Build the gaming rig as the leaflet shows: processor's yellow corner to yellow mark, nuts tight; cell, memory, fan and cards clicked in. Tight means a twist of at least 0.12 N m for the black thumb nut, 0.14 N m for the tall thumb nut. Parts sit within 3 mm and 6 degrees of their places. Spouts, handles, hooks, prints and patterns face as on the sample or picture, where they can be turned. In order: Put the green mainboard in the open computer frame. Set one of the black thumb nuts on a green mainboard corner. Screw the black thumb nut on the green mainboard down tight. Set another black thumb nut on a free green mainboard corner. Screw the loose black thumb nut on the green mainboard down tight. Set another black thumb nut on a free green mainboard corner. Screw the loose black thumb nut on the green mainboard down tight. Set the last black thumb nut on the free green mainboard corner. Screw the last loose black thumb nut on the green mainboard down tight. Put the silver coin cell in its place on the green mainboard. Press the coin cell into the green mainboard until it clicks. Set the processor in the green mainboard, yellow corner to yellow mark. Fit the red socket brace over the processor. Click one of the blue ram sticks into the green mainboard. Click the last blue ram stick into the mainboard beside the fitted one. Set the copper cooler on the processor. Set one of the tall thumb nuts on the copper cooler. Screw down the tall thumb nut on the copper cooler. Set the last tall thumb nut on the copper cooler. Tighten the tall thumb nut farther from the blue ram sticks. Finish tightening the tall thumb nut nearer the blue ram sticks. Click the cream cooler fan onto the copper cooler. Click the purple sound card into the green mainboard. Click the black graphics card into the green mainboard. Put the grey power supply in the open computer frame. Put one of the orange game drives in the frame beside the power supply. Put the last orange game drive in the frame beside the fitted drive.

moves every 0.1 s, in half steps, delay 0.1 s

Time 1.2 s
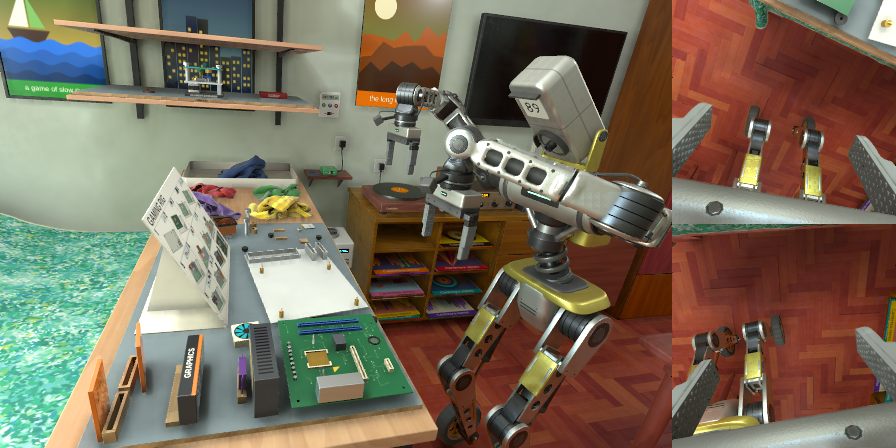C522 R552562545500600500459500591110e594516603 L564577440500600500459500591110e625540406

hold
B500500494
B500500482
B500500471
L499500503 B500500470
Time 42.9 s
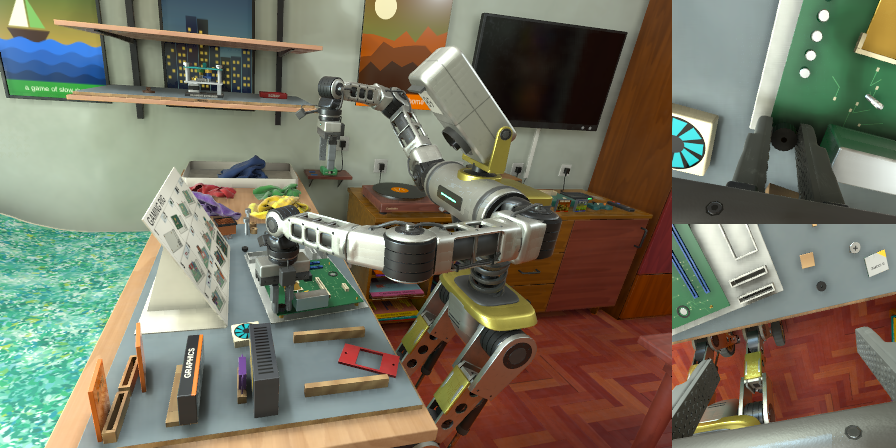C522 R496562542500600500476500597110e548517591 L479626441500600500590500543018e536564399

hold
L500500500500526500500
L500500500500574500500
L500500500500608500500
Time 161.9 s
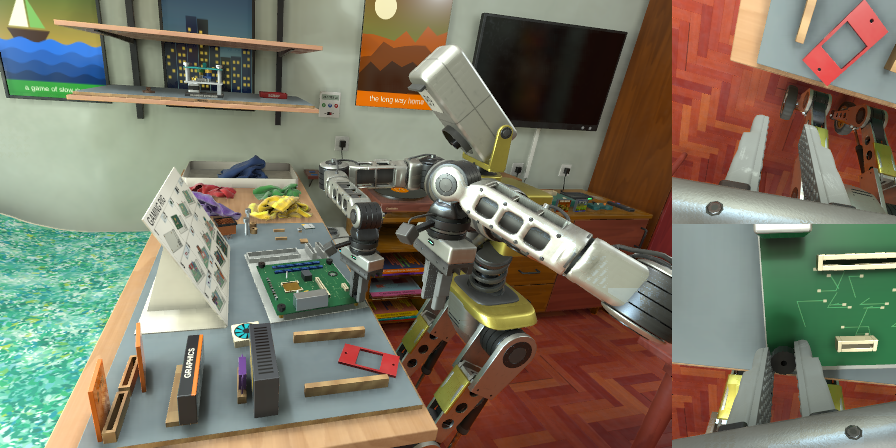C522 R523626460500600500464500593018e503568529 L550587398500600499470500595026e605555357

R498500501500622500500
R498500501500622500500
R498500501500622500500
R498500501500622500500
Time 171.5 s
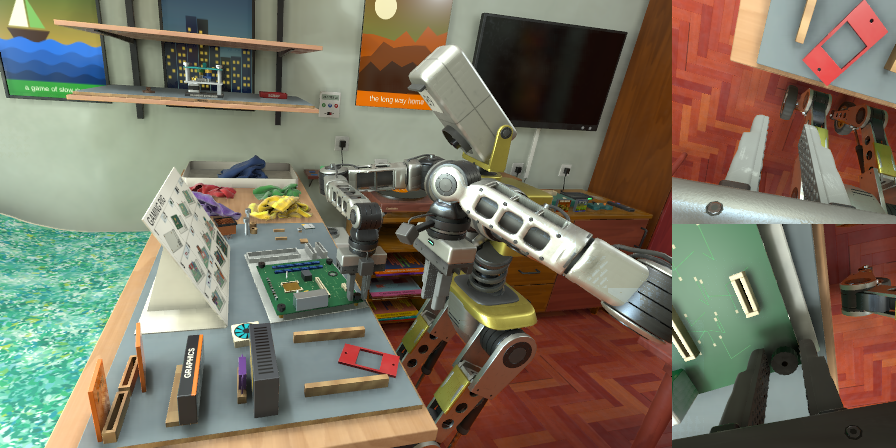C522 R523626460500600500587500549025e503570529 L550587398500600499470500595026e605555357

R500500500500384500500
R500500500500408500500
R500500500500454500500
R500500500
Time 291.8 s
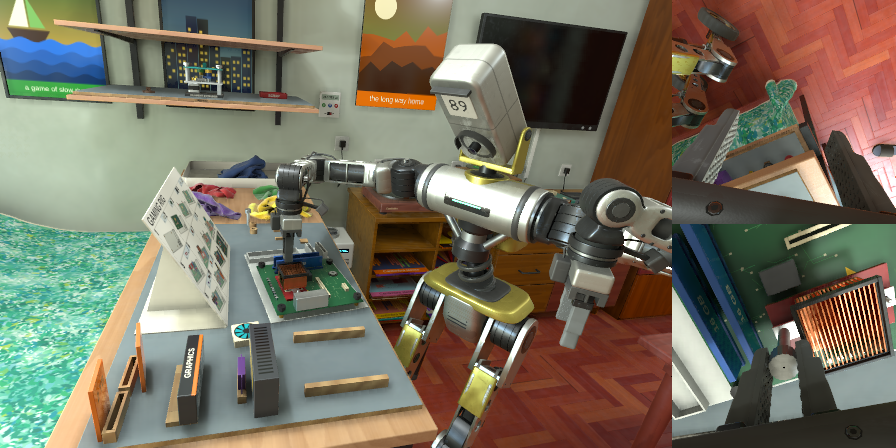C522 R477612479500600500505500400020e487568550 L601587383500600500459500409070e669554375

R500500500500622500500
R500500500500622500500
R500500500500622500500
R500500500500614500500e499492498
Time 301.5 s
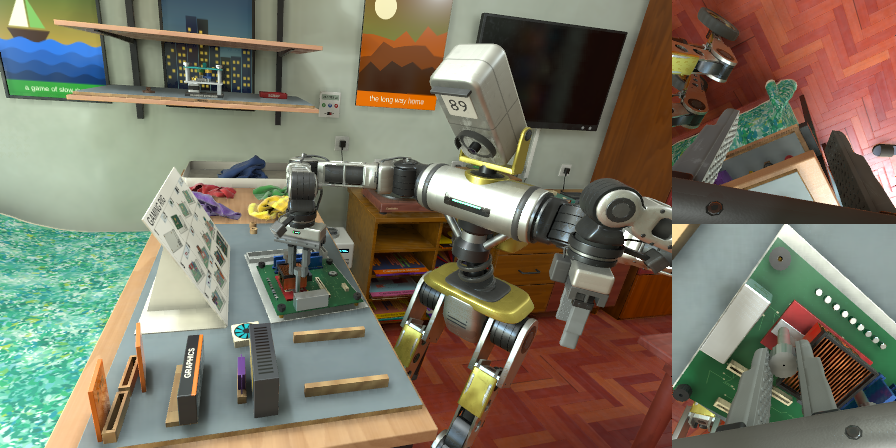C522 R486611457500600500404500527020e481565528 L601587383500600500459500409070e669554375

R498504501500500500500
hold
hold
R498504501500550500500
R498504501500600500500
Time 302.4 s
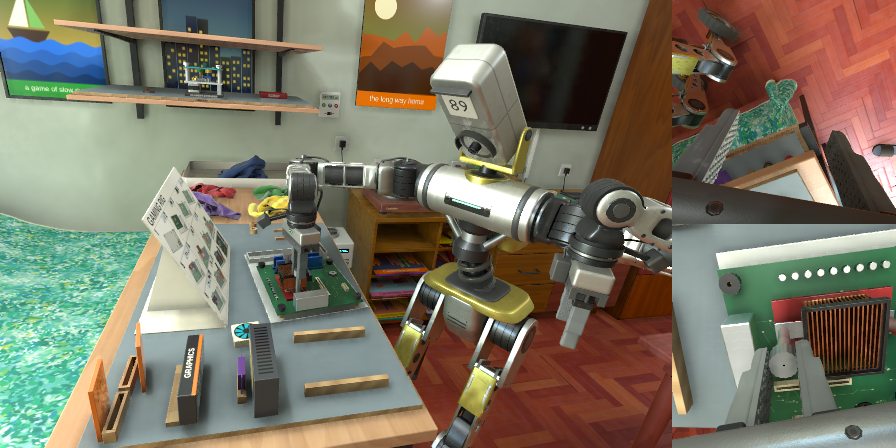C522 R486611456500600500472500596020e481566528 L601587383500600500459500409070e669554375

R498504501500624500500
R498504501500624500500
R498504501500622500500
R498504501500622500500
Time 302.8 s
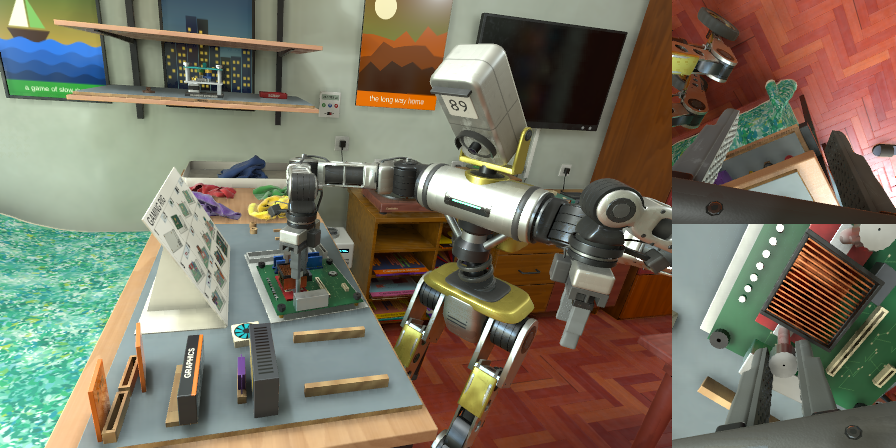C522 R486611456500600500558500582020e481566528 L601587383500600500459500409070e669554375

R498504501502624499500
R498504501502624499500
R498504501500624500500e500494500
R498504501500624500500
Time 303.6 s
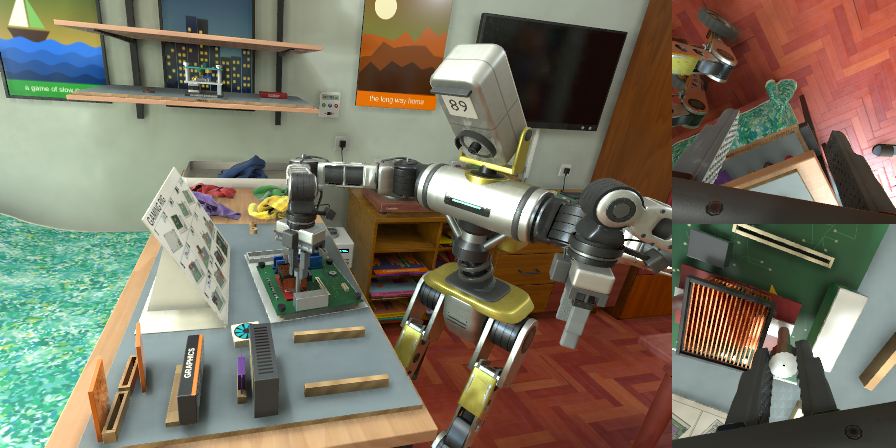C522 R486611456500600500567500425020e481566528 L601587383500600500459500409070e669554375

R498504501500624500500
R498504501500622500500
R498504501500622500500e500498500
R498504501500624500500
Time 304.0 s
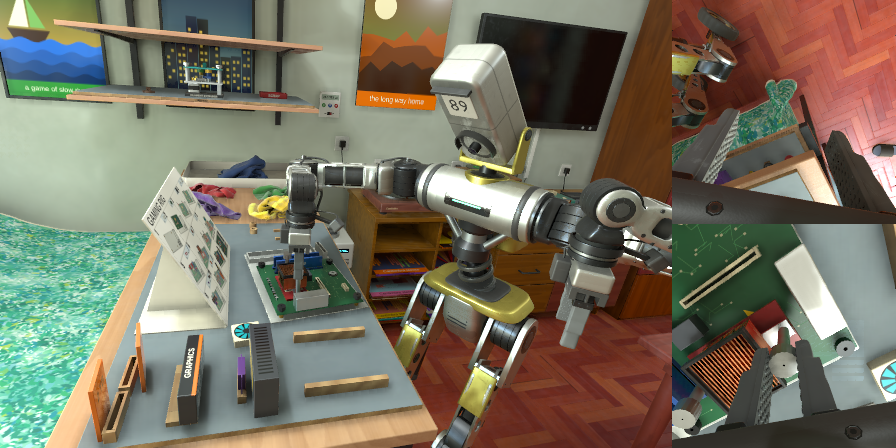C522 R486611456500600500484500401020e481566528 L601587383500600500459500409070e669554375

R498504501500624500500
R498504501500616500510
R498504501500574500507
hold
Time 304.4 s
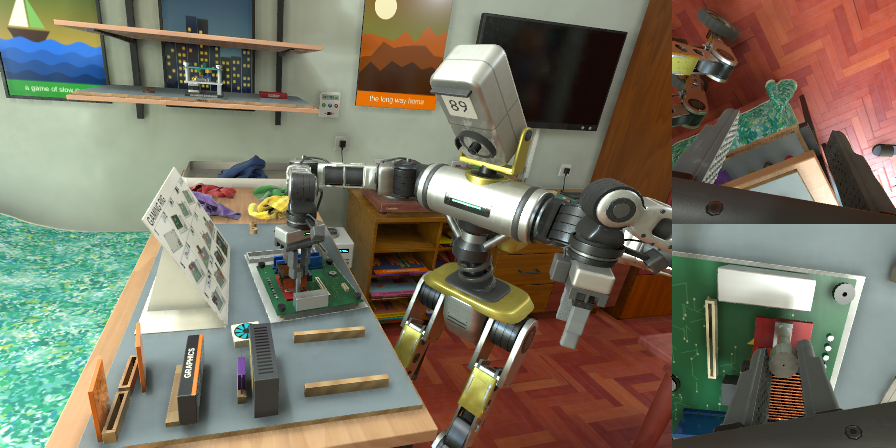C522 R486612457500600500420500440027e481567528 L601587383500600500459500409070e669554375

hold
R500498500500492500500
R500498500500450500500
R500500500500406500500
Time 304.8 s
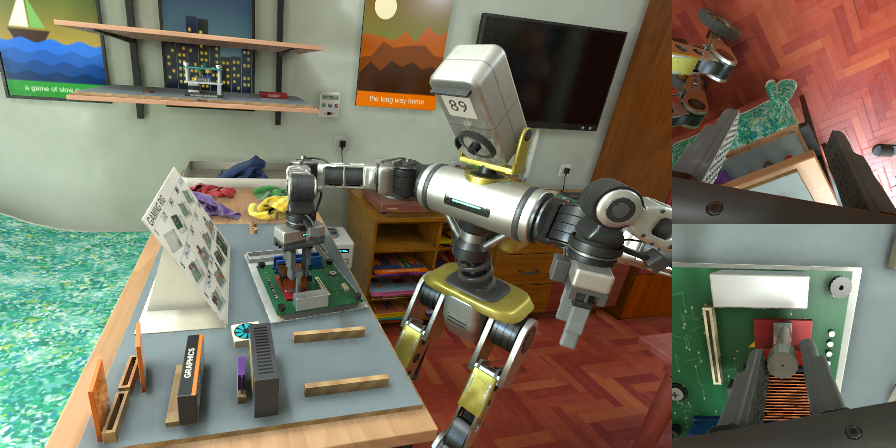C522 R486611457500600500429500430027e481567528 L601586383500600500459500409070e669554375

R500500500500384500500e500494500
R500500500500378500500
R499500498500378500500
R502502499500378500500
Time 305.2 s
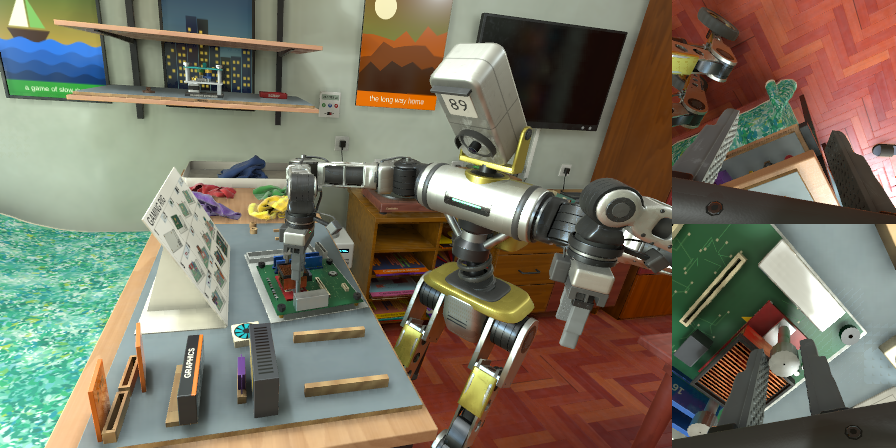C522 R486612457500600500508500400027e481566528 L601587383500600500459500409070e669554375

R502500499500378500500
R500500500500378500500
R500500500500378500500
R500500500500380500500e500496500
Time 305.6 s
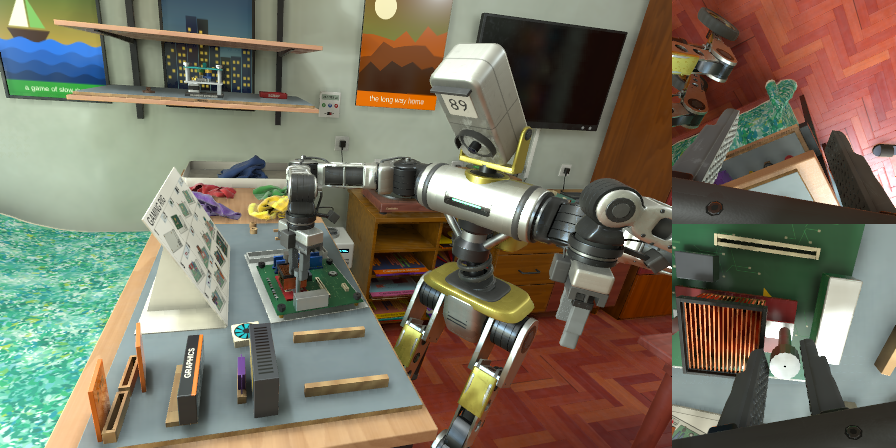C522 R486612457500600500583500444027e481567528 L601587383500600500459500409070e669554375

R500500500500380500500
R500500500499378498500
R500500500499378498500
R500500500500378500500
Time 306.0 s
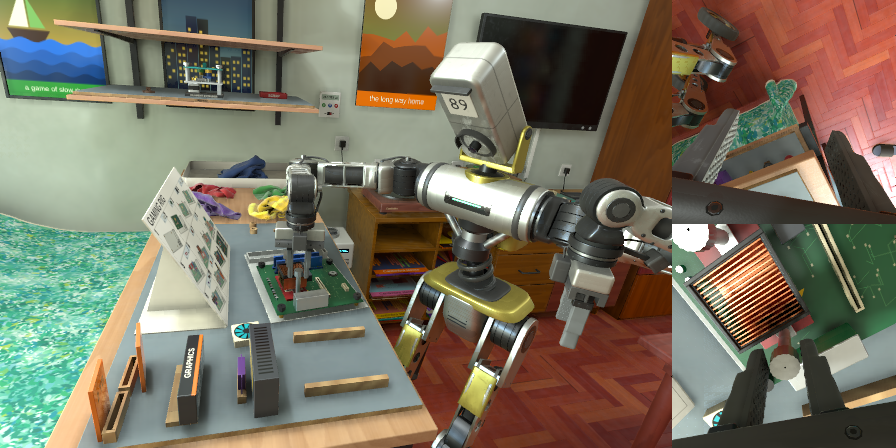C522 R486612456501600500595499530027e481566528 L601587383500600500459500409070e669554375

R500500500500378500500
R500500500500378500500e499490498
R500500500500378500500
R500500500500378500500
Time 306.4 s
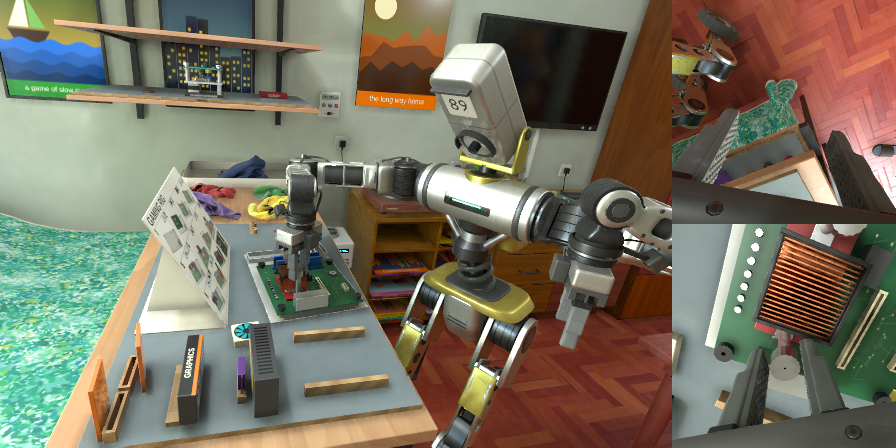C522 R486612456500600500536500593027e481565528 L601587383500600500459500409070e669554375

R500500500500378500500
R500500500500380500500
R500500500500380500500
R500500500500378500500
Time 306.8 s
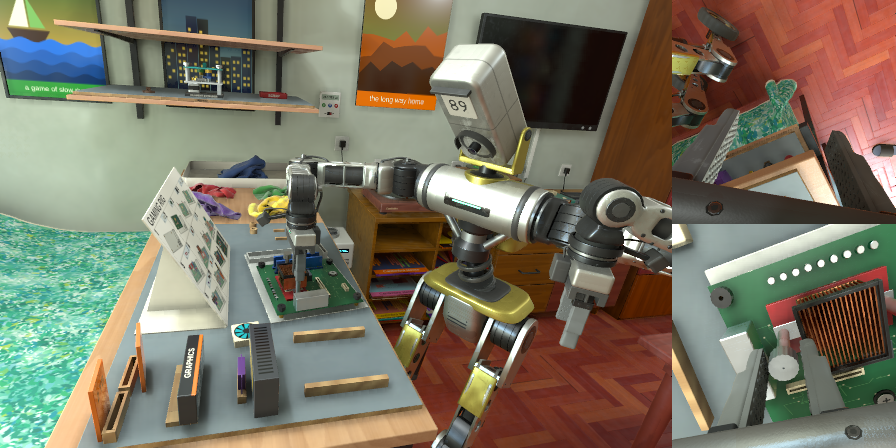C522 R486612456500600500450500587027e481566528 L601586383500600500459500409070e669554375

R500500500500378500500
R500500500500386500500
R500500500500428500500
R500500500500474500500
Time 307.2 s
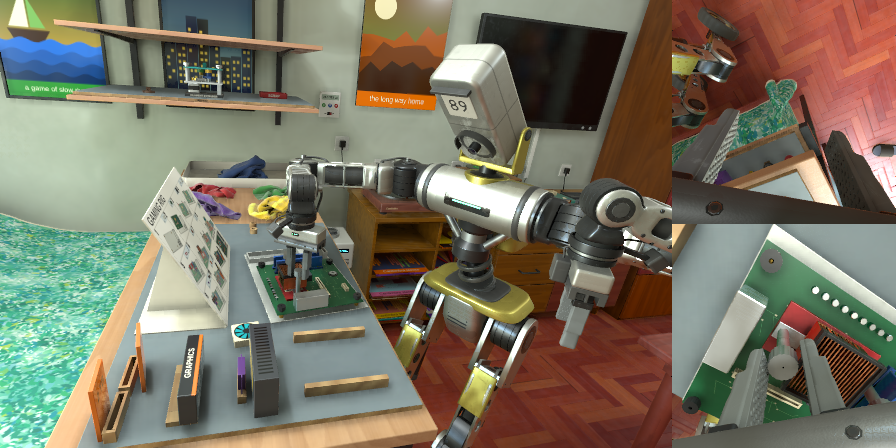C522 R486611456500600500404500529027e481566528 L601587383500600500459500409070e669554375

hold
hold
R500502500500500500473
hold
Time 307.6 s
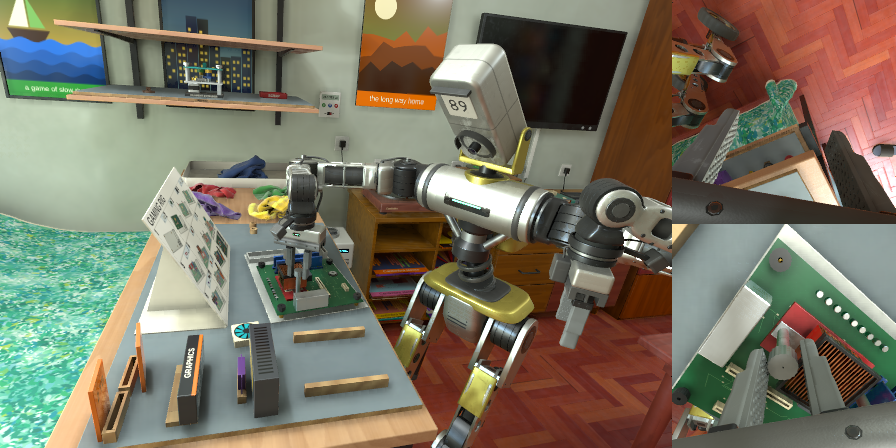C522 R486611456500600500404500527020e481566528 L601587383500600500459500409070e669554375

hold
hold
R498500501500526500500e500494500
R498500501500574500500
R498502501500610500500
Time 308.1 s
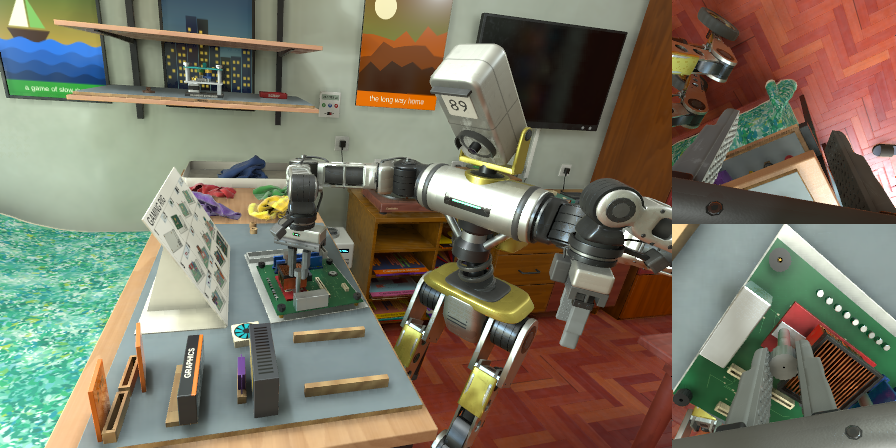C522 R486611456500600500409500540020e481566528 L601586383500600500459500409070e669554375

R498500501500622500500
R498500501500622500500
R498500501500622500500e500498500
R498500501500622500500
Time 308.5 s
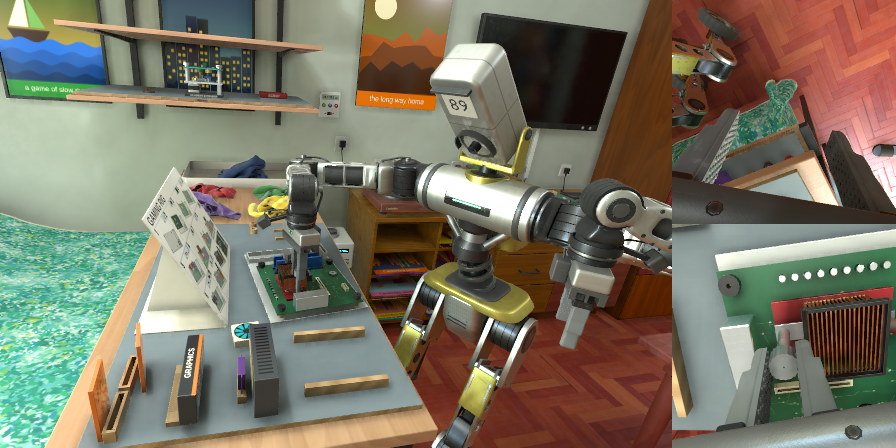C522 R486612456500600500473500596020e481566528 L601587383500600500459500409070e669554375

R498500501500622500500
R498500501500622500500
R498500501500622500500e500498500
R498500501500622500500
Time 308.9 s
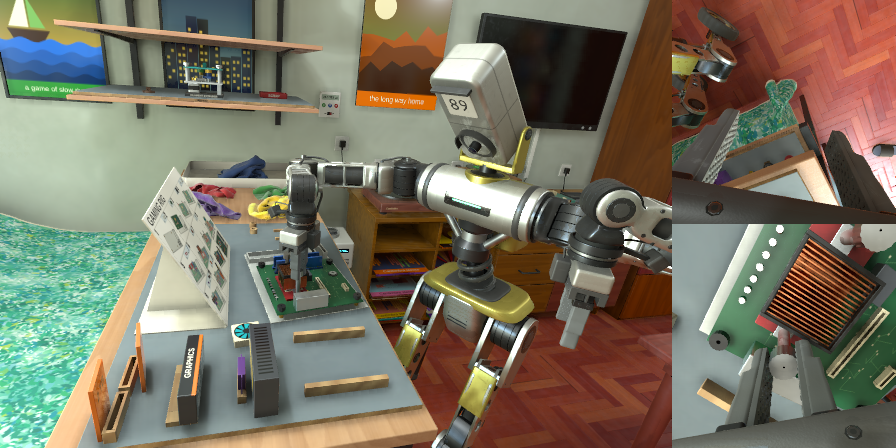C522 R486612456500600500558500581020e481566528 L601587383500600500459500409070e669554375

R498500501500622500500
R498500501500622500500
R498500501500622500500
R498500501500622500500e500498500
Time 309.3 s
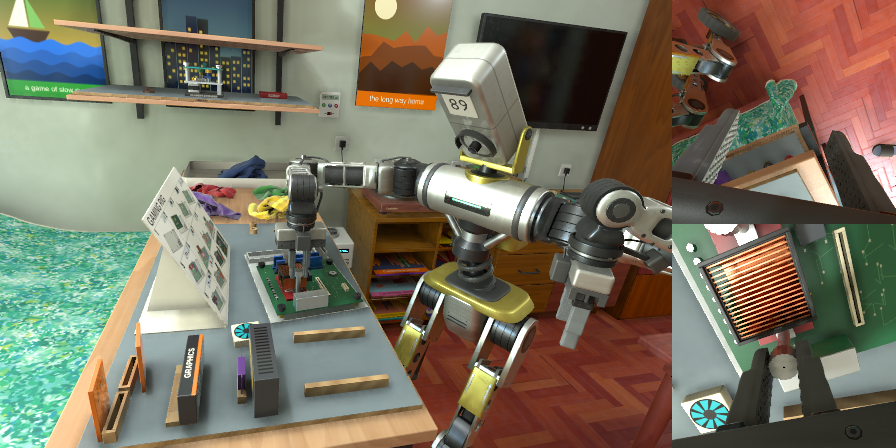C522 R486612457500600500600500505020e481567528 L601587383500600500459500409070e669554375

R498500501500622500500
R498500501500622500500
R498500501500622500500
R498500501500622500500e500498500
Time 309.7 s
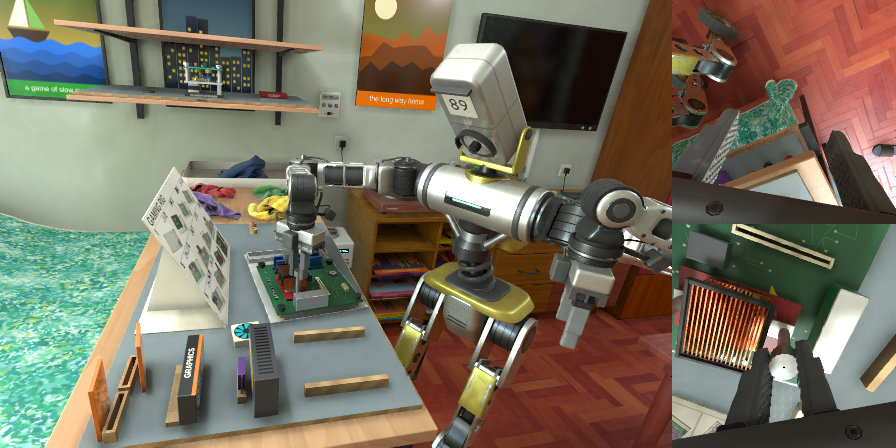C522 R486612456500600500567500425020e481567528 L601587383500600500459500409070e669554375

R498500501500622500500
R498500501500622500500
R498500501500622500500
R498500501500622500500
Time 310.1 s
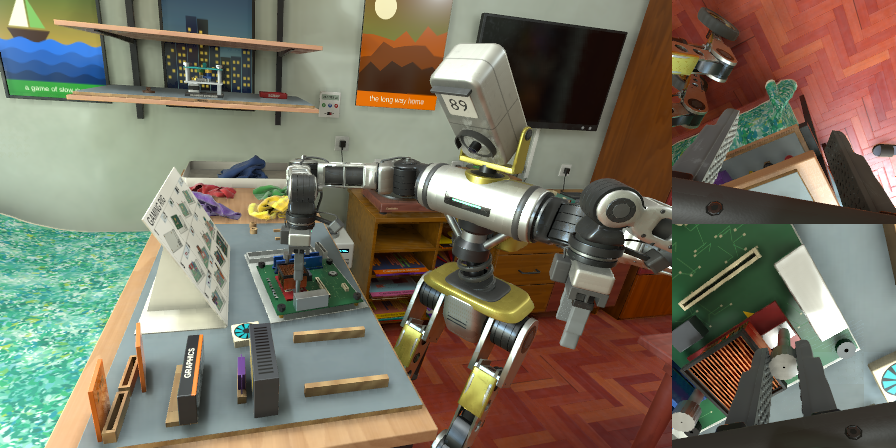C522 R486612456500600500483500401020e481567528 L601587383500600500459500409070e669554375

R498500501500622500500e500498500
R498500501500596500510
R498500501500548500507
hold
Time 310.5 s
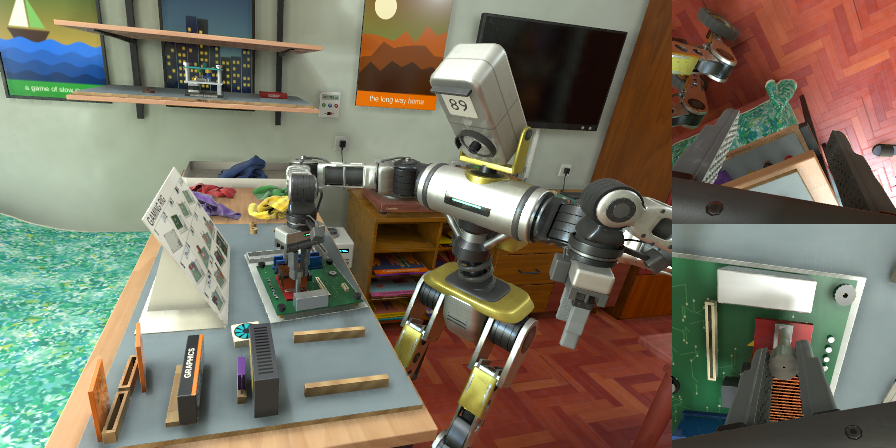C522 R486612457500600500420500440030e481567528 L601587383500600500459500409070e669554375

R500500500
R500500500500474500500
R500500500500426500500
R500500500500390500500
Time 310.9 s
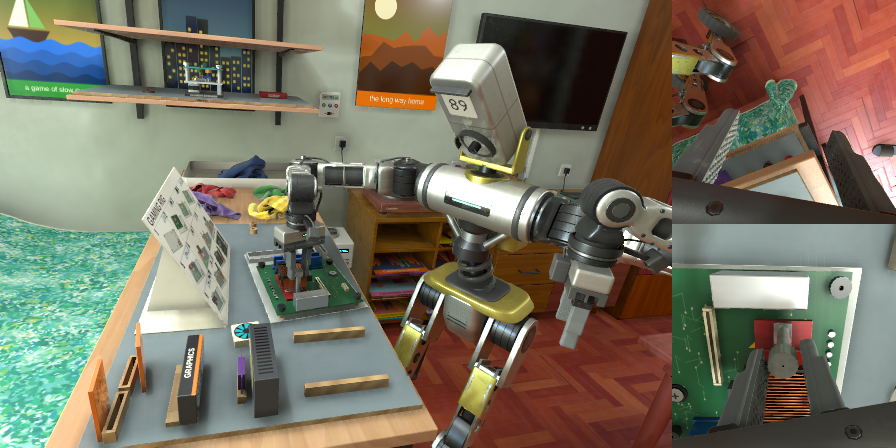C522 R486612457500600500428500430027e481567528 L601587383500600500459500409070e669554375

R502500499500380500500
R500500500500378500500e499492498
R500500500500378500500
R500500500500378500500
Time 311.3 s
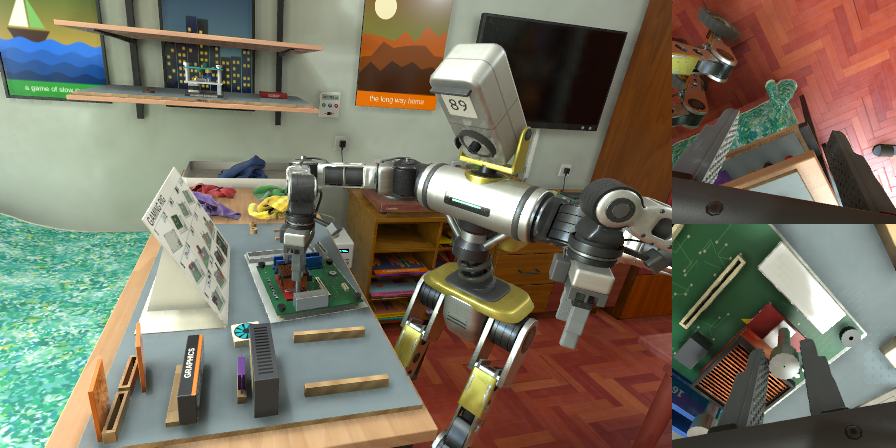C522 R486612457500600500508500400027e481566528 L601587383500600500459500409070e669555375

R500500500500378500500
R500500500500378500500
R500500500500378500500
R500500500500378500500
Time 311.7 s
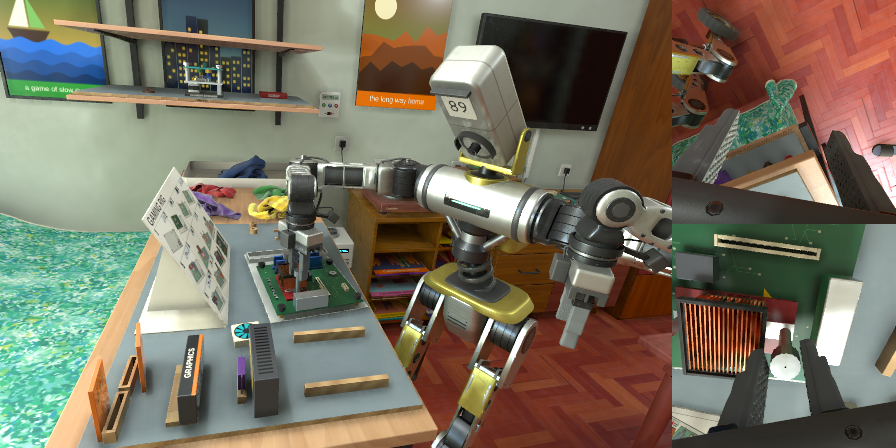C522 R486612457500600500583500444027e481567528 L601586383500600500459500409070e669554375

R500500500500378500500e500494504
R500500500499380498500
R500500500499380498500
R500500500500378500500
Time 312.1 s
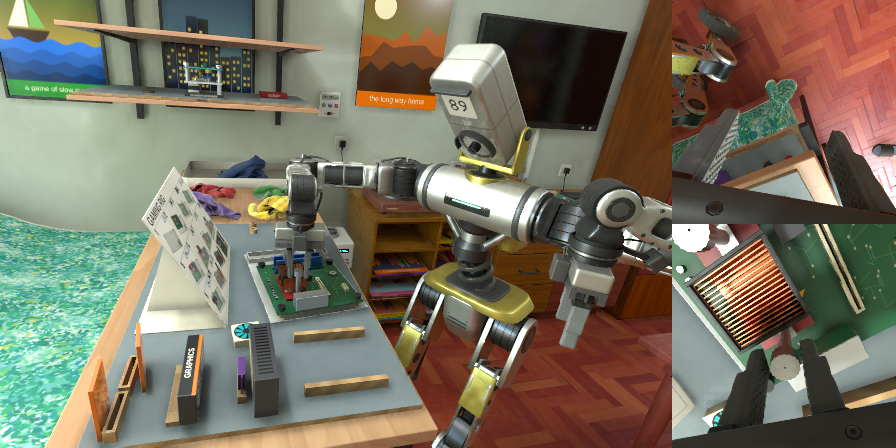C522 R486612457501600500592499540027e481566528 L601587383500600500459500409070e669554375

R500500500500378500500
R500500500500378500500
R500500500500378500500
R500500500500378500500e500496500
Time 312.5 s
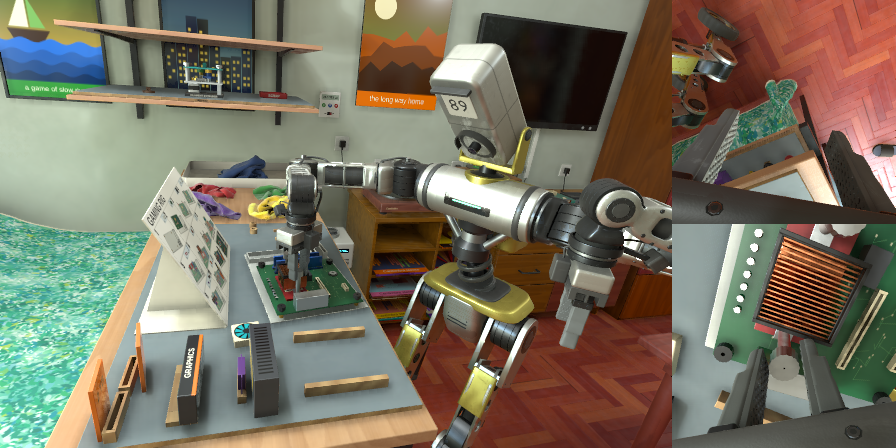C522 R486612457500600500536500593027e481566528 L601587383500600500459500409070e669554375

R500500500499378498500
R500500500499378498500
R500502500500378500500
R500500500500380500500
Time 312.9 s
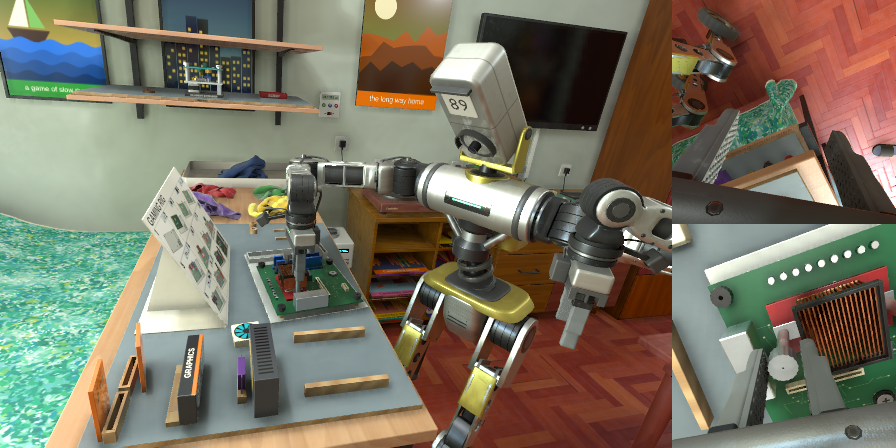C522 R486612457501600500449500586027e481566528 L601587383500600500459500409070e669554375

R500500500500380500500
R500500500500404500500e499492498
R500500500500452500500
hold
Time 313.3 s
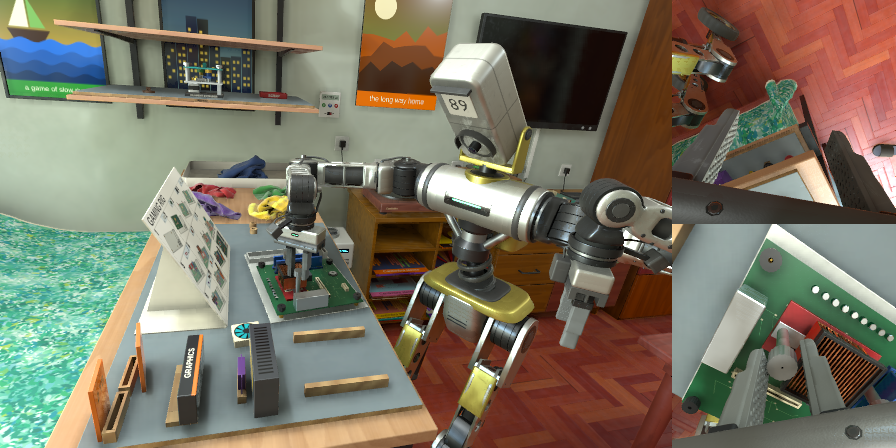C522 R486612457500600500404500528027e481565528 L601587383500600500459500409070e669555375

hold
R500500500500500500500
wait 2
R500500500500500500473
hold
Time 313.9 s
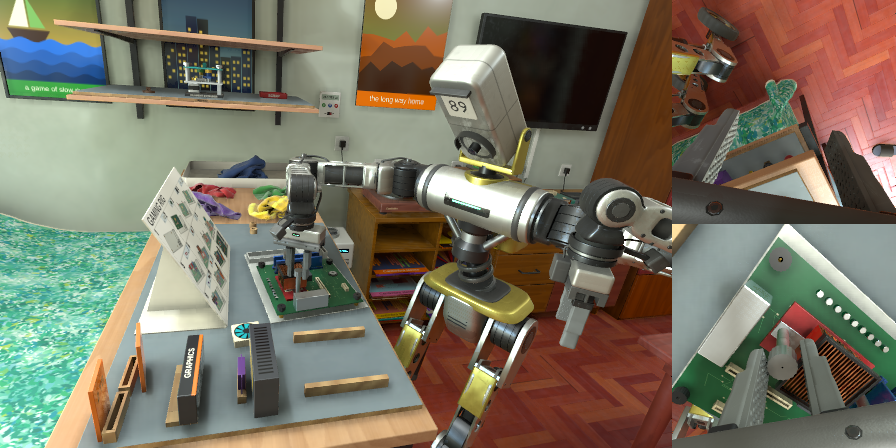C522 R486612457500600500404500527027e481565528 L601587383500600500459500409070e669554375

hold
hold
R498500501500528500500
R498500501500576500500
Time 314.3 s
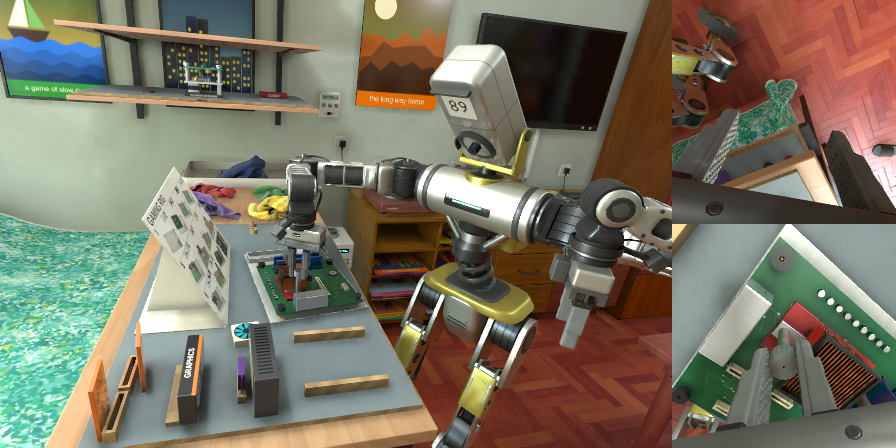C522 R486612457501600500404501529020e481565528 L601587383500600500459500409070e669554375

R498500501501608502500
R498500501501620502500
R498500501500624500500
R498500501500624500500
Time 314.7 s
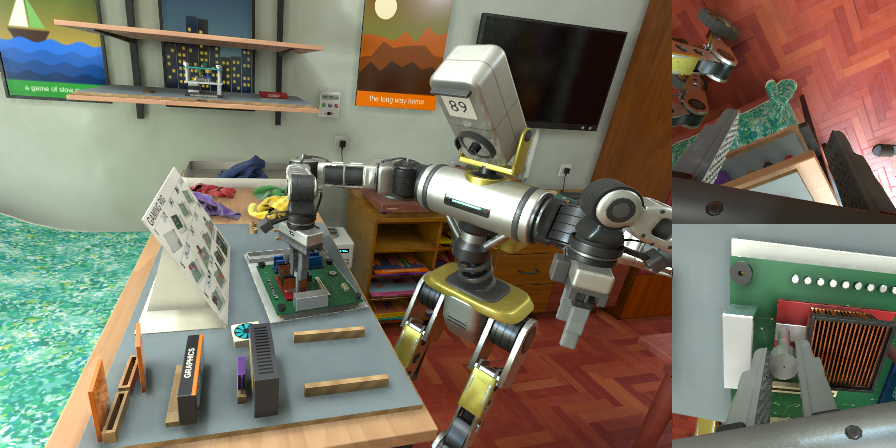C522 R486612456501600500452500588020e481566528 L601587383500600500459500409070e669554375

R498500501500622500500
R498500501500622500500e500492500
R498500501502622499500
R498500501502622499500
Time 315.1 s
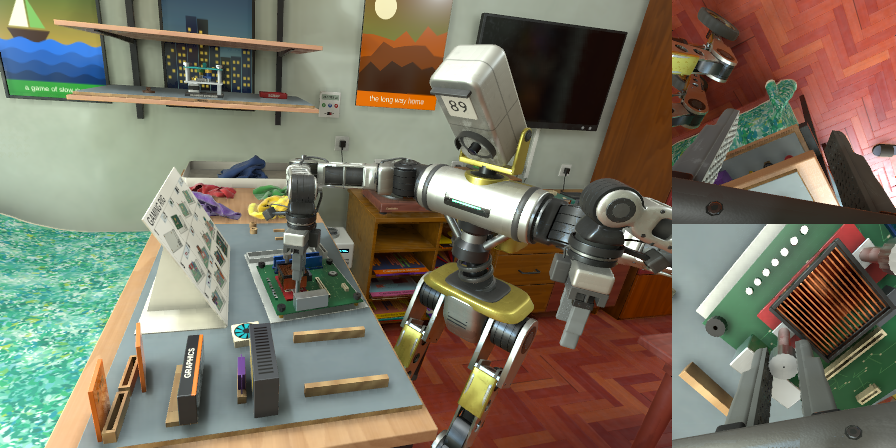C522 R486612456500600500539500592020e481565528 L601586383500600500459500409070e669554375

R498500501502622499500
R498500501503622501500
R498500501503622501500
R498500501500622500500
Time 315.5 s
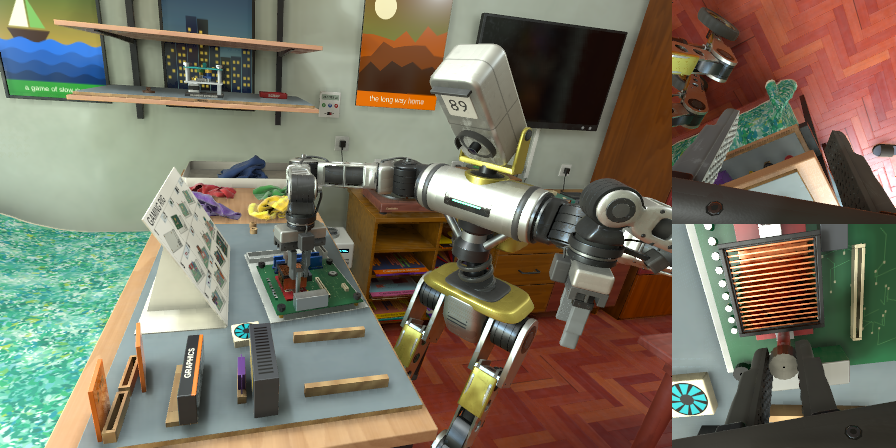C522 R486612456500600500596500527020e481566528 L601587383500600500459500409070e669554375

R498500501500622500500
R498500501500622500500
R498500501500622500500e500496500
R498500501500622500500
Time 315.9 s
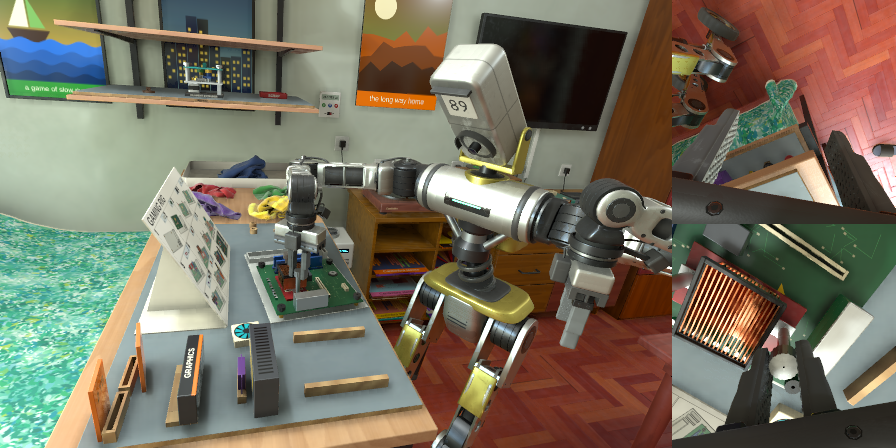C522 R486612456500600500581500442020e481566528 L601587383500600500459500409070e669554375

R498500501500622500500
R498500501502622499500
R498500501502622499500
R498500501500622500500
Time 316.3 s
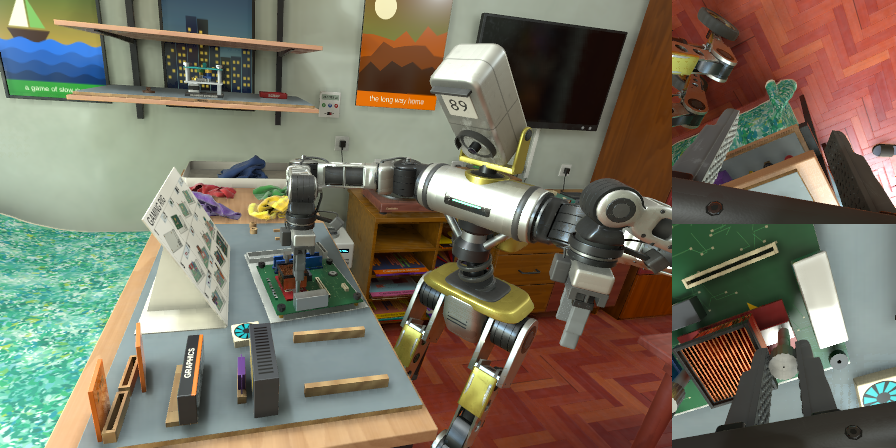C522 R486612456500600500505500400020e481567528 L601587383500600500459500409070e669554375

R498500501500622500500e500496500
R498500501500622500500
R498500501500594500510
R498500501500548500507
